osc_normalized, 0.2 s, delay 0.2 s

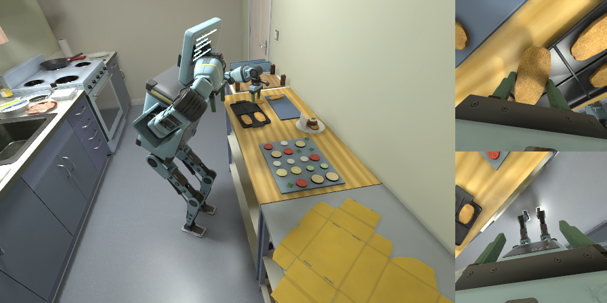R 296 -45 306, 0 0 -100, 0 -100 0, 110. L 341 528 64, 1 0 -100, -32 -95 0, 61. Base. Camera 725 -986 823, -30 72 -62, 94 35 -6

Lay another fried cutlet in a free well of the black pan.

[0.000, 0.000, 0.000, 0.000, 0.000, 0.000, -1.00, -0.157, -0.102, -0.008, 0.008, -0.006, -0.223, -0.10, 0.000, 0.000, 0.000]
